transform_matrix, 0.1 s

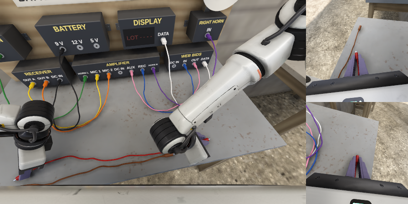R 305 -187 17, 22 -61 -76, -94 -34 0, 11. L 202 414 17, -36 53 -77, 83 56 0, 12. Base. Head 0 54. Camera 143 0 478, 59 0 -80, 0 -100 0
right matrix: 0.258 -0.942 0.216 0.305 -0.720 -0.336 -0.607 -0.187 0.644 0.001 -0.765 0.017; gripper: 0.011
left matrix: -0.433 0.825 -0.363 0.202 0.632 0.565 0.531 0.414 0.643 0.000 -0.766 0.017; gripper: 0.012
base: 0.000 0.000 0.000
head: -0.001 0.936

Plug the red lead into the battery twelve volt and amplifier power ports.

right matrix: 0.257 -0.942 0.217 0.309 -0.722 -0.336 -0.604 -0.186 0.642 -0.001 -0.767 0.020; gripper: 0.000
left matrix: -0.433 0.825 -0.363 0.206 0.634 0.565 0.529 0.415 0.641 -0.001 -0.767 0.019; gripper: 0.000
